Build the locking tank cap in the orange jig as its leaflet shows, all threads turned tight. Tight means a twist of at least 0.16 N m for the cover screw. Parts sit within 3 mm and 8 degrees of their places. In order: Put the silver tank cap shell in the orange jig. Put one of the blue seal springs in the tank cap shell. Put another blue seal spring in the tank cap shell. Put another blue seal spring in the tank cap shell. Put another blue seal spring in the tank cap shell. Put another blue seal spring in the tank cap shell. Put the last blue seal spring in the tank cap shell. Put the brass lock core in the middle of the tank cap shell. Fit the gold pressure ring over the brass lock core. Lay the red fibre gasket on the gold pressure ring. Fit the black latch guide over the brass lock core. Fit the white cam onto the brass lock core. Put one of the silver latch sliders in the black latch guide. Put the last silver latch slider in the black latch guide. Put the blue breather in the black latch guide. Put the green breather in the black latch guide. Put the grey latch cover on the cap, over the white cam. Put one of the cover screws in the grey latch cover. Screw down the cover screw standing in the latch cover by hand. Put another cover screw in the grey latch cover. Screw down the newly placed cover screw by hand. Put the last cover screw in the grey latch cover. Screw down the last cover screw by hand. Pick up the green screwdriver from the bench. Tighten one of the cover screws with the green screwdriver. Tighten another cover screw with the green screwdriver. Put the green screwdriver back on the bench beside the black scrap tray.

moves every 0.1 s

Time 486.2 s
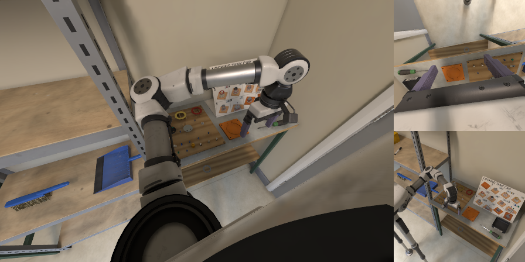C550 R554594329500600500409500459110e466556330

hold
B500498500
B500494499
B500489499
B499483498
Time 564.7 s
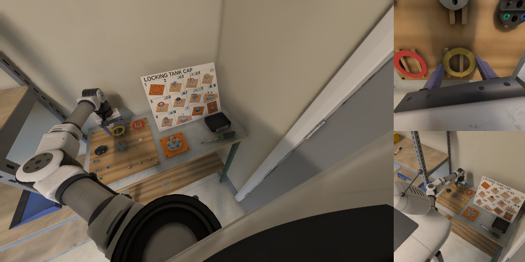C550 R387643371499600500420500439073e409578283

R501482500
R508474498500499500500
R517473495500498500500
R530480491500497500500e494492485
R542490488500496499500e493499482
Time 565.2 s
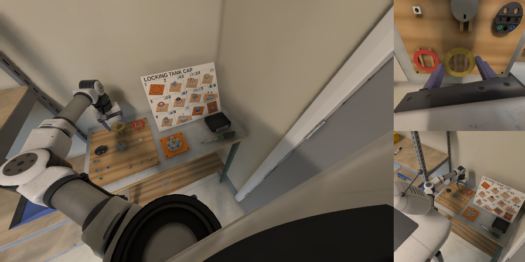C550 R394631369499600501422499437073e408572279

R549496487499495499500e494500483
R552498486499495500500e496496488
R553501486500495500500
R553502485500494499500
R553499486500494499500
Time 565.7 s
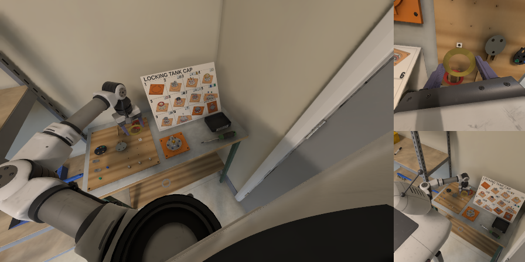C550 R422631361499600501429499430073e405571271

R554499486499495499500
R553500486499495499500
R553500486500495499500
R553500486500495499500
R552500486500494500500
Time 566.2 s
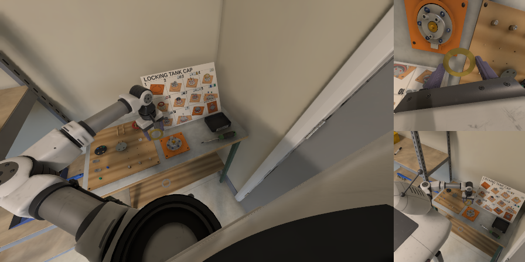C550 R450631353499600500436500423073e406570274

R549502487499495500500e504503514
R543504488499496499500
R530506492500497499500
R516508496
R507506498
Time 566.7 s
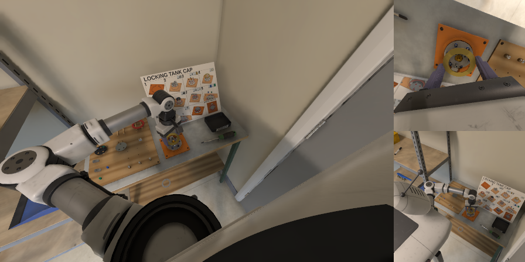C550 R469633348500600500441500419073e409571281

hold
hold
hold
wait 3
R499504500
R499508500
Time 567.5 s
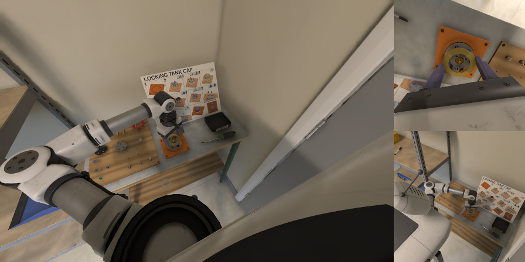C550 R469634348500600500441500419073e409572281

R499510501
R500510501
R500510500
R500508500
R500504500
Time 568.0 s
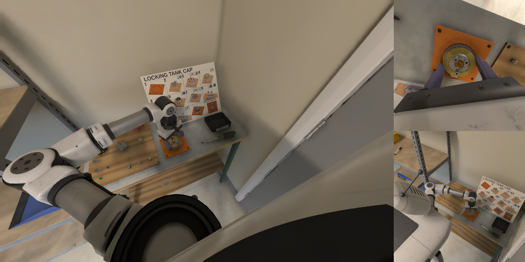C550 R469639348500600500441500419073e409575281

hold
hold
R500501500500500500510
R500501500500500500507
hold
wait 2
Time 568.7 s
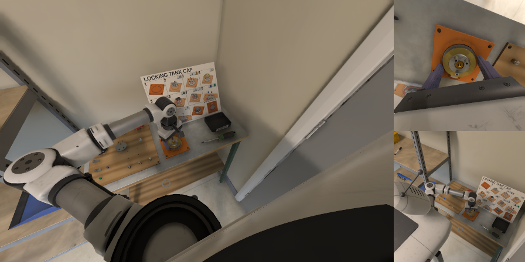C550 R469640348500600500441500419080e409575281

hold
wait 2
R500491500
R497483500
R486479502
R473481504500499500500
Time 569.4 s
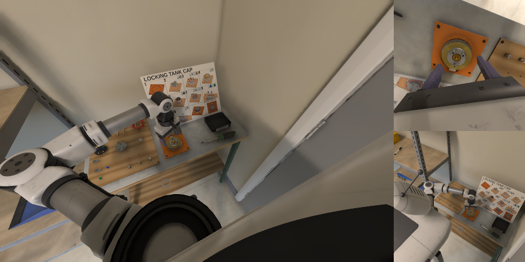C550 R465633348500600500441500419080e408572279

R460487506
R453494507500499500500
R450498510500499500500
R450500514500499500500
R451501520500498500500
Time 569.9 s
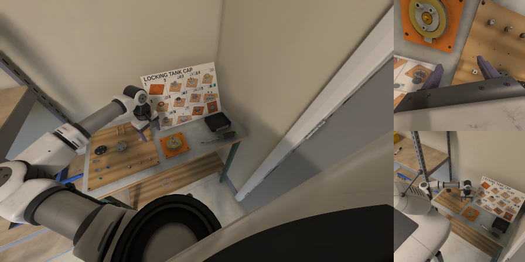C550 R440631354500600500443500418080e405570271

R454501525
R459500531500499500500
R463500536500499501500
R467501540500498501500
R471503541
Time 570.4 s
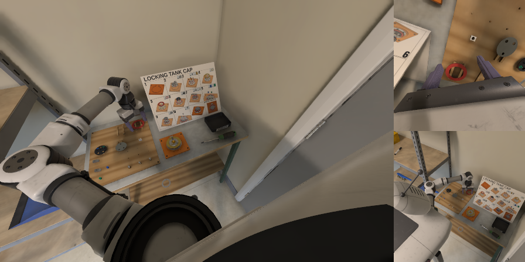C550 R419631372500600499446500416080e409571281

R476510537
R481516530501499501500
R489518518
R497516508
R501510502
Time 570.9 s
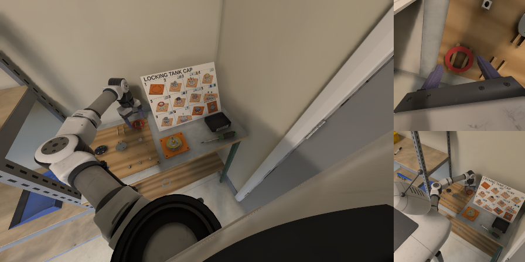C550 R412638383500600500446500416080e415575293

R501503501500500500500
R500500500
hold
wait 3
R500504500
R500507500
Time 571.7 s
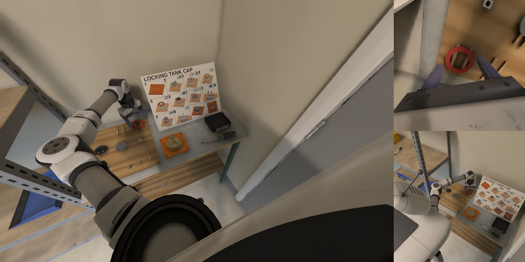C550 R412639383500600500446500416080e415576293

R500509500
R500507500
R500504500
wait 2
R500500500500500500460
R500500500500500500460
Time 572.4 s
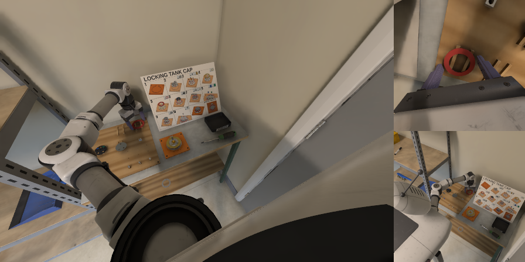C550 R412642383500600500446500416080e415577293

R500500500500500500460
hold
R500500500500500500460
R500500500500500500490
R500500500500500500490
R500500500500500500490
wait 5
R500492500
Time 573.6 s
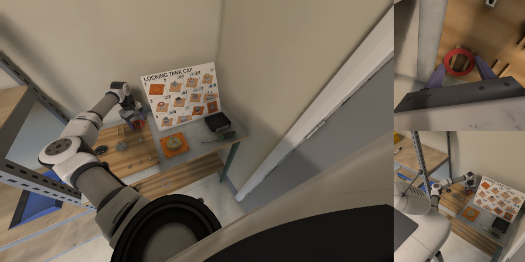C550 R412642383500600500446500416070e415577293

R500484499
R504476494
R509474488
R517480477500501500500
R525489467e485496470
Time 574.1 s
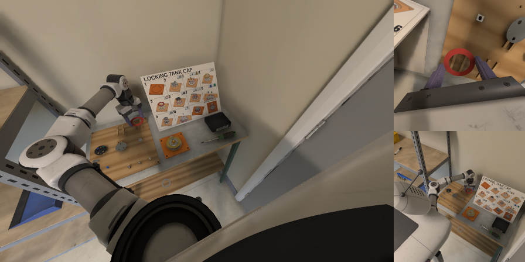C550 R416632378500600500446500416070e412571287

R531496464500501500500
R536499465
R541500469499501499500
R545500473499502499500
R548501477
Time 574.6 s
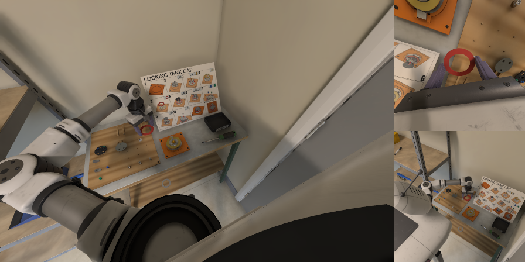C550 R436630360500600500444500417070e406571274

R549500480499501500500
R550500482
R549501484500502500500
R545502485
R539503487500501499500e505505513
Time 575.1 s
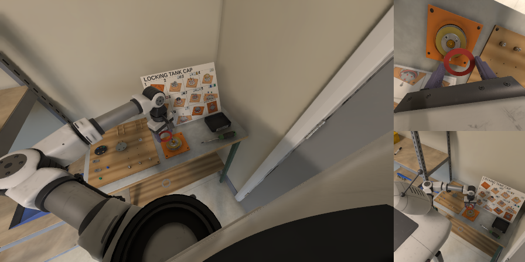C550 R462631350499600500442499418070e408569278

R526506491
R514508496
R506506498
hold
hold
